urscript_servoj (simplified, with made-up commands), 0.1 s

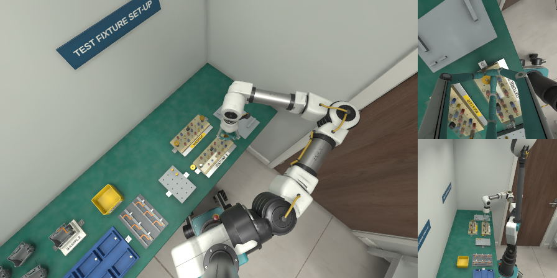R joints 115 68 -105 120 -85 88 85, 430 -260 60, -1 0 -100, -83 56 0, 17, tips 0 -16 196, 12 -5 195, 11 10 189. Torso joints 242. Base. Camera 149 -38 939, 33 -14 -93, -42 -91 -1
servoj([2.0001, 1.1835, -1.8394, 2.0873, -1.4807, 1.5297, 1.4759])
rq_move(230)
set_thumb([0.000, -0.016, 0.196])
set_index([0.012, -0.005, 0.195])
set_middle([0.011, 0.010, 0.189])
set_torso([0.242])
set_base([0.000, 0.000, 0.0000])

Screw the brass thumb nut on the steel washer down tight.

servoj([1.9859, 1.1841, -1.8195, 2.0861, -1.4785, 1.5300, 1.1619])
rq_move(194)
set_thumb([0.000, -0.028, 0.198])
set_index([0.022, 0.015, 0.199])
set_middle([-0.026, 0.021, 0.199])
set_base([0.000, 0.000, -0.0001])
